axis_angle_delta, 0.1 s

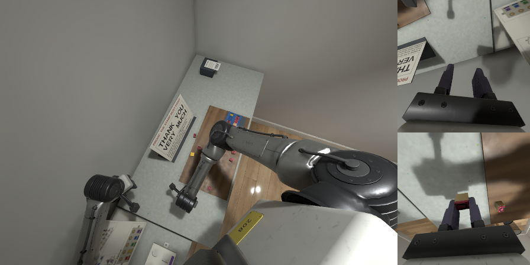R 202 33 94, -1 0 -100, 39 -92 0, 23. L 400 190 298, 0 0 -100, 0 100 0, 40. Base. Head -40 69. Camera 203 -36 965, 28 -23 -93, -64 -77 0

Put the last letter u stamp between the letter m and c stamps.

right position: 2.4 -5.9 0.1; rotation: -0.03 0.02 -1.00 28.5; gripper: 0.0
left position: 0.0 -0.1 0.0; rotation: -0.68 0.69 -0.25 0.1
base: 0.0 0.0 0.0
